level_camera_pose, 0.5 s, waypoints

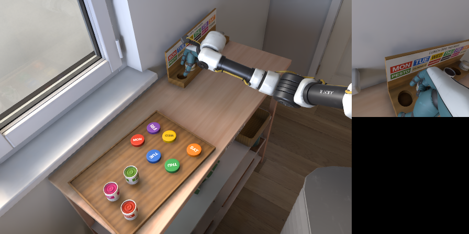R -26 759 979, -45 89 -6, -13 0 99, 42, tips 15 8 124, 15 86 126, 6 44 74, -10 41 63, -22 39 57. Base. Camera 848, -6 74 68, 100 8 0
R494690495455589494487500599042t500500500i500500500m500500500r500500500l500500500 B500500500

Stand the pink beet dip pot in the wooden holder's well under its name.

R474690452460589479453500588042r500500503l500500502
